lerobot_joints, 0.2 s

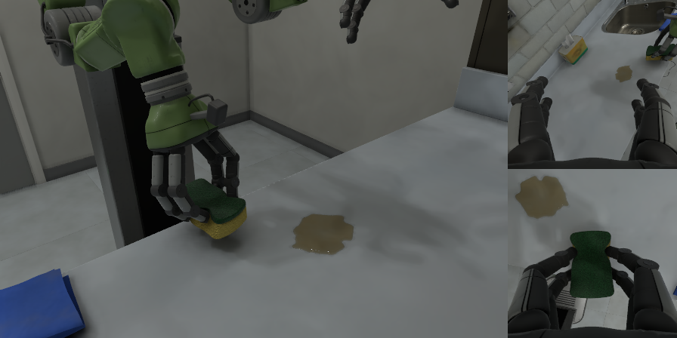R joints 0 -6 41 74 40 -109 112, 570 -176 52, 32 8 -94, 24 -97 0, 40, tips 18 -30 147, 18 26 146, -18 28 146, -18 -31 146. L joints 15 -14 58 85 75 -105 57, 596 160 272, 66 -52 -55, -75 -55 -38, 126, tips 18 74 147, 18 -74 147, -18 -74 147, -18 74 147. Torso joints 784. Camera 975 -400 360, -70 53 -49, 61 79 -2
{"right_j1.pos": 0.0, "right_j2.pos": -6.4, "right_j3.pos": 41.0, "right_j4.pos": 74.2, "right_j5.pos": 39.9, "right_j6.pos": -109.1, "right_j7.pos": 112.2, "right_grip.pos": 32, "right_thumb_x.pos": 18.4, "right_thumb_y.pos": -29.5, "right_thumb_z.pos": 146.7, "right_index_x.pos": 18.4, "right_index_y.pos": 26.4, "right_index_z.pos": 146.3, "right_middle_x.pos": -18.4, "right_middle_y.pos": 28.2, "right_middle_z.pos": 146.5, "right_ring_x.pos": -18.4, "right_ring_y.pos": -31.3, "right_ring_z.pos": 146.2, "left_j1.pos": 14.8, "left_j2.pos": -14.4, "left_j3.pos": 57.9, "left_j4.pos": 84.9, "left_j5.pos": 75.2, "left_j6.pos": -105.2, "left_j7.pos": 57.4, "left_grip.pos": 100, "left_thumb_x.pos": 18.4, "left_thumb_y.pos": 74.0, "left_thumb_z.pos": 146.6, "left_index_x.pos": 18.4, "left_index_y.pos": -74.1, "left_index_z.pos": 146.5, "left_middle_x.pos": -18.4, "left_middle_y.pos": -74.1, "left_middle_z.pos": 146.5, "left_ring_x.pos": -18.4, "left_ring_y.pos": 74.1, "left_ring_z.pos": 146.5, "t1.pos": 784.5}

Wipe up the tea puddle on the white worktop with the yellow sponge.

{"right_j1.pos": -2.4, "right_j2.pos": 2.3, "right_j3.pos": 37.8, "right_j4.pos": 66.3, "right_j5.pos": 37.3, "right_j6.pos": -105.5, "right_j7.pos": 112.5, "right_grip.pos": 20, "right_thumb_x.pos": 18.4, "right_thumb_y.pos": -24.7, "right_thumb_z.pos": 145.7, "right_index_x.pos": 18.4, "right_index_y.pos": 19.9, "right_index_z.pos": 145.0, "right_middle_x.pos": -18.4, "right_middle_y.pos": 21.4, "right_middle_z.pos": 144.6, "right_ring_x.pos": -18.4, "right_ring_y.pos": -24.0, "right_ring_z.pos": 145.2, "left_j1.pos": 14.8, "left_j2.pos": -14.3, "left_j3.pos": 57.8, "left_j4.pos": 84.7, "left_j5.pos": 75.2, "left_j6.pos": -105.2, "left_j7.pos": 57.4, "left_grip.pos": 100, "left_thumb_x.pos": 18.4, "left_thumb_y.pos": 74.0, "left_thumb_z.pos": 146.6, "left_index_x.pos": 18.4, "left_index_y.pos": -74.1, "left_index_z.pos": 146.5, "left_middle_x.pos": -18.4, "left_middle_y.pos": -74.1, "left_middle_z.pos": 146.5, "left_ring_x.pos": -18.4, "left_ring_y.pos": 74.1, "left_ring_z.pos": 146.5, "t1.pos": 784.5}
